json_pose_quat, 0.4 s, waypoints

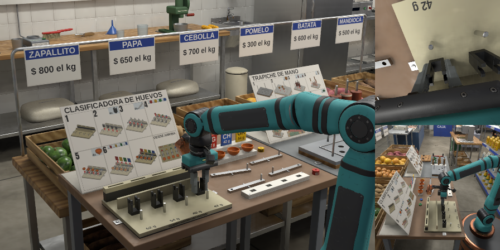R 503 168 37, 0 0 -100, -13 99 0, 30. Camera -842 872 767, 85 -42 -32, -44 -90 0
{"arm": {"position": [0.503, 0.168, 0.037], "rotation": [0.002, -0.067, 0.998, 0.001], "gripper": 0.030}}

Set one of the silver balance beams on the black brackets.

{"arm": {"position": [0.503, 0.169, 0.044], "rotation": [0.001, -0.067, 0.998, 0.000], "gripper": 0.042}}
